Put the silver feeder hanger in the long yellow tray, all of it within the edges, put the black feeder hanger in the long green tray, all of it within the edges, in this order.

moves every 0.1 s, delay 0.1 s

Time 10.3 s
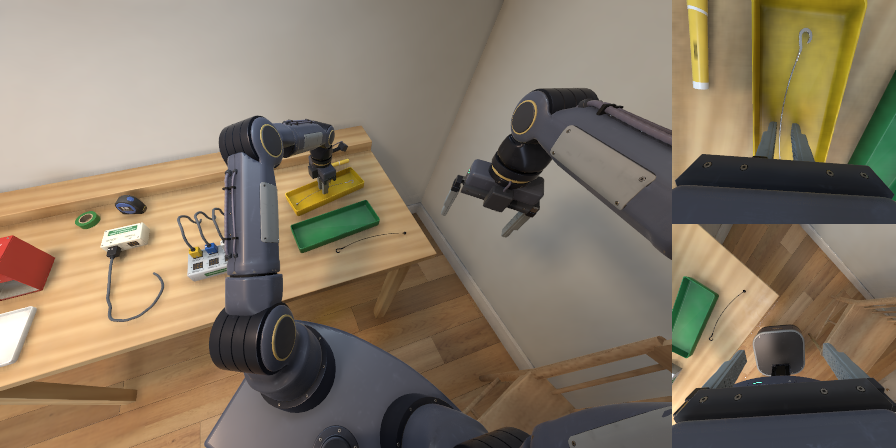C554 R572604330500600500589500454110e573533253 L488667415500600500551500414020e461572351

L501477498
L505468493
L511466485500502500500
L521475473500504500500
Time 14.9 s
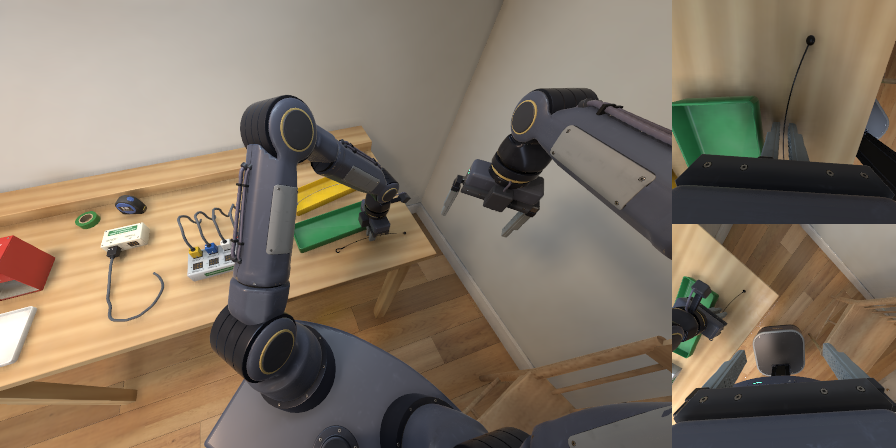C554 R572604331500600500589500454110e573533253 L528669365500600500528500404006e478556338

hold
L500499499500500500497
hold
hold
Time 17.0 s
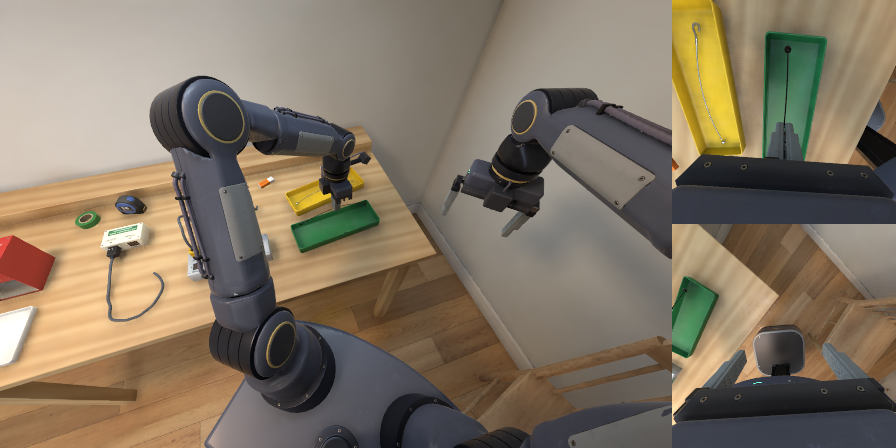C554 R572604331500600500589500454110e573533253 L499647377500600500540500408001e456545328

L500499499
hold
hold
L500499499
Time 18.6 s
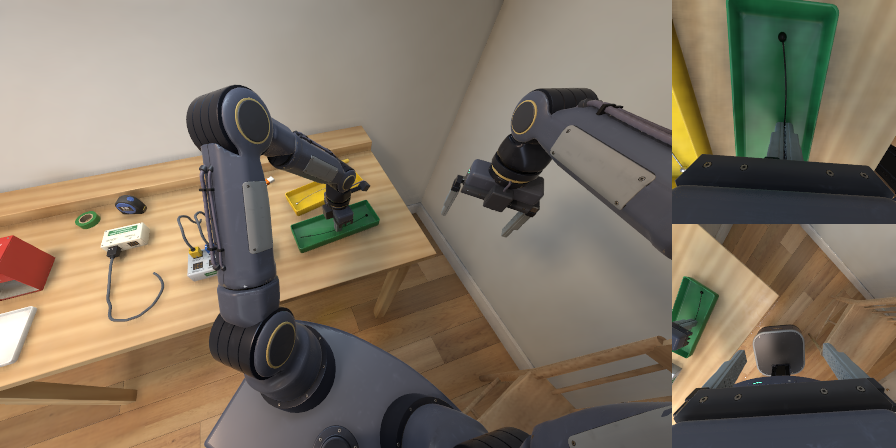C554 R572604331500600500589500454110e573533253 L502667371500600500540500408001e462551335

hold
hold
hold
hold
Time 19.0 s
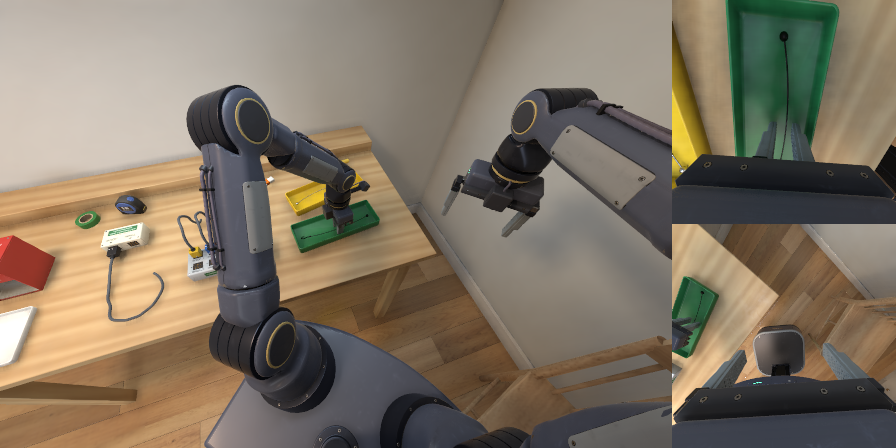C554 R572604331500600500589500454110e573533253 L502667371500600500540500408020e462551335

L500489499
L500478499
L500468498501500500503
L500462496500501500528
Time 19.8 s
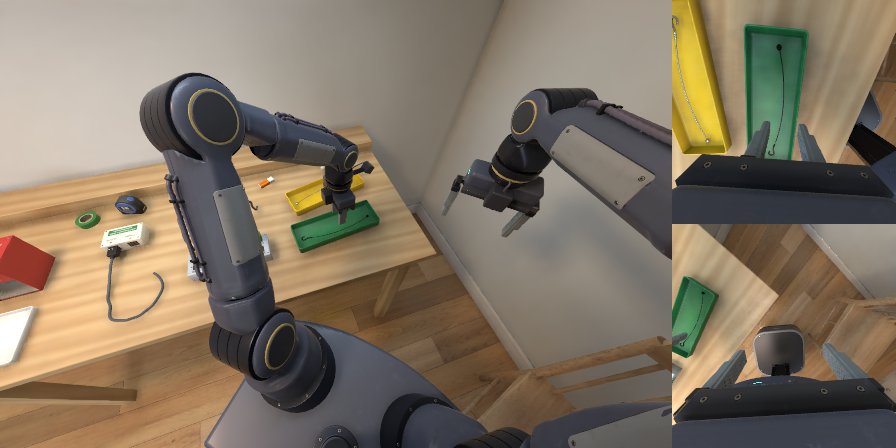C554 R572604331500600500589500454110e573533253 L502643366501600500540500408053e454540319

L501477481
L501484485
L501491491
hold
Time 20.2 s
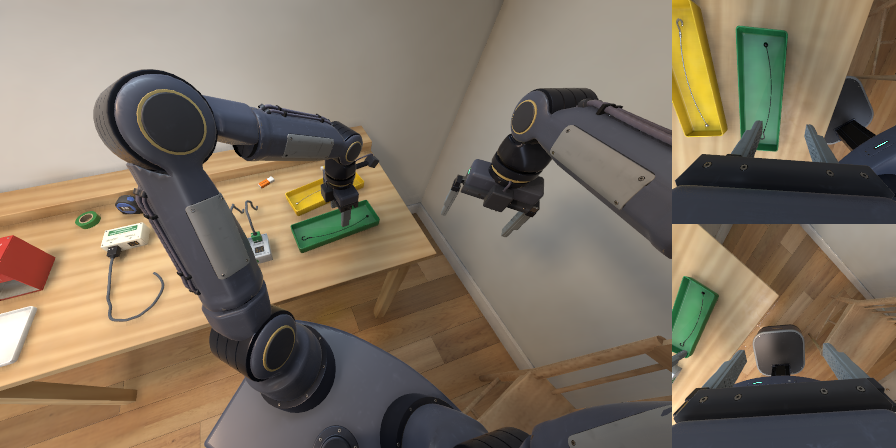C554 R572604331500600500589500454110e573533253 L503634359501600500540500408060e452537313

hold
hold
hold
hold
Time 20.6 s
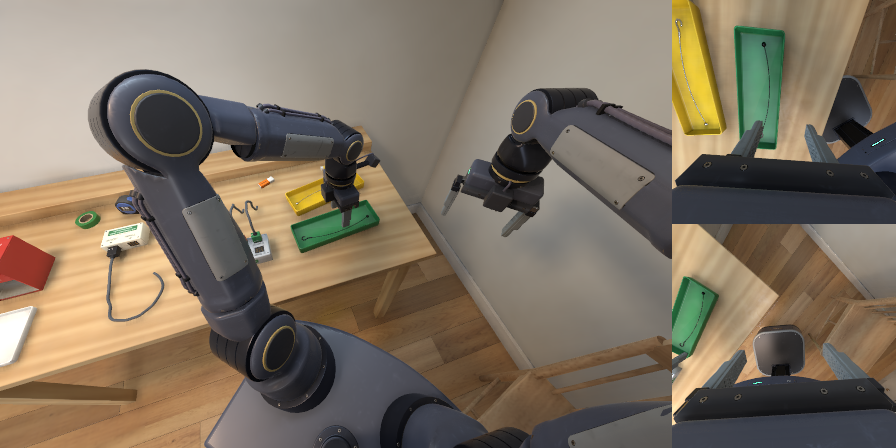C554 R572604331500600500589500454110e573533253 L503634359500600500540500408060e452537313

hold
hold
hold
hold
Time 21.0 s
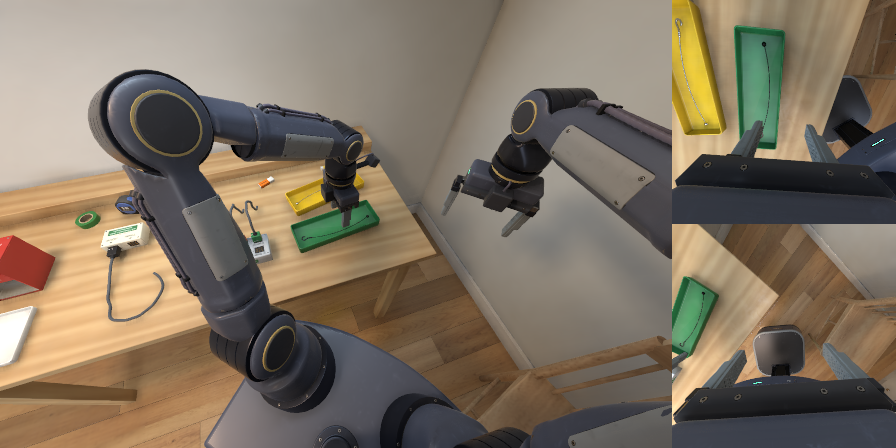C554 R572604331500600500589500454110e573533253 L503634359500600500540500408060e452537313

hold
hold
hold
hold
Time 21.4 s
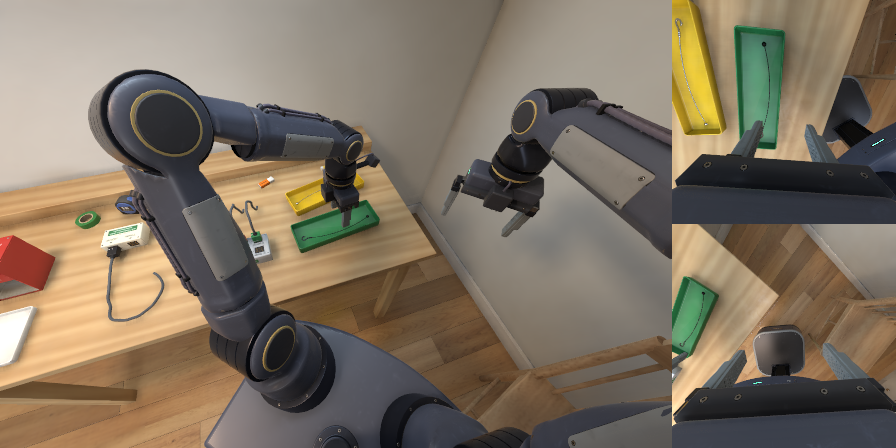C554 R572604331500600500589500454110e573533253 L503634359500600500540500408060e452537313

hold
hold
hold
hold
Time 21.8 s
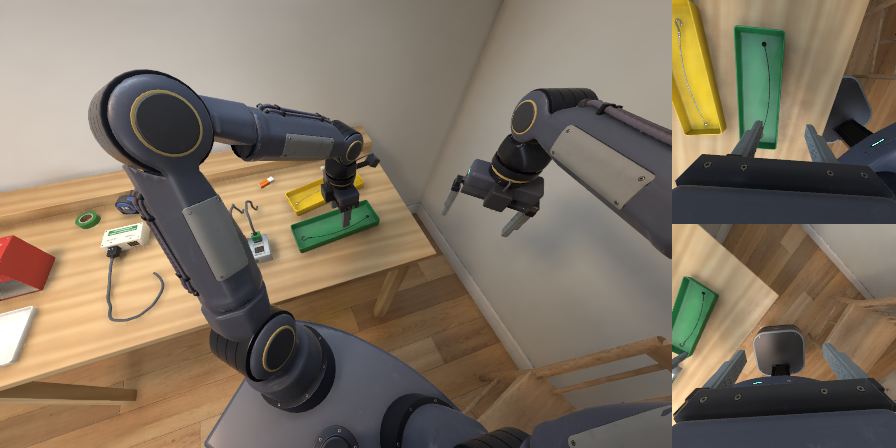C554 R572604331500600500589500454110e573533253 L503634359500600500540500408060e452537313

done
